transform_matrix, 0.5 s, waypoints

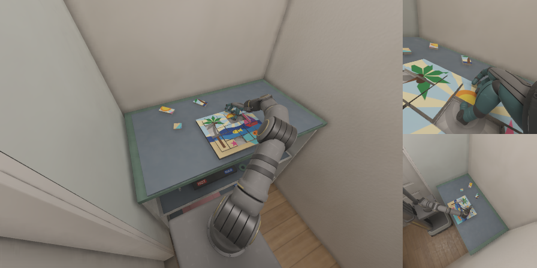R 532 -279 29, 10 52 -85, 99 4 14, 29, tips 12 10 91, 13 69 91, 6 36 57. Base. Camera 11 125 584, 61 -28 -74, -41 -91 0
matrix: -0.105 0.989 0.102 0.532 0.850 0.036 0.525 -0.279 0.516 0.142 -0.845 0.029; gripper: 0.029; thumb: 0.012 0.010 0.091; index: 0.013 0.069 0.091; middle: 0.006 0.036 0.057
base: 0.000 0.000 0.000

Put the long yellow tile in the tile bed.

matrix: -0.075 0.991 0.111 0.540 0.851 0.005 0.525 -0.267 0.520 0.134 -0.844 0.055; gripper: 0.030; thumb: 0.012 0.011 0.091; index: 0.013 0.068 0.092; middle: 0.006 0.036 0.061
